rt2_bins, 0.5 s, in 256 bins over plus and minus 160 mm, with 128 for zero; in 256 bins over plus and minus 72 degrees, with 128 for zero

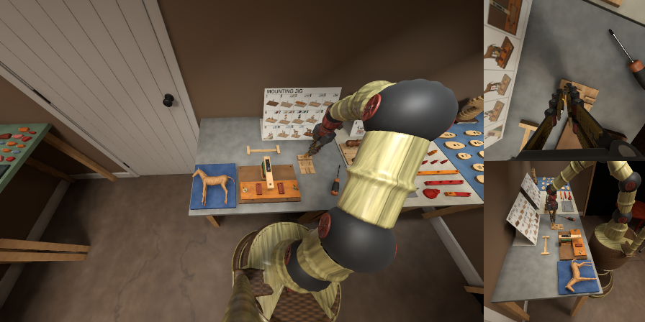R 552 -198 73, 0 0 -100, -92 -40 0, 7. Base. Head 0 58. Camera 47 189 806, 52 0 -85, 0 -100 0

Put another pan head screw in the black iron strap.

0 118 156 208 128 128 128 242 128 128 128 128 128
